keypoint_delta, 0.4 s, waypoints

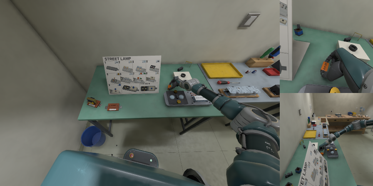R 258 631 510, -41 90 10, 21 -1 98, 17, tips 15 23 124, 15 66 125, 6 44 69, -9 40 61, -21 40 55. Base. Camera 1511, 0 82 57, 100 0 0

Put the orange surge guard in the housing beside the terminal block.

R505486497502500515496500487t502519495i503482494m500500496r500500496l500501497 B500500500
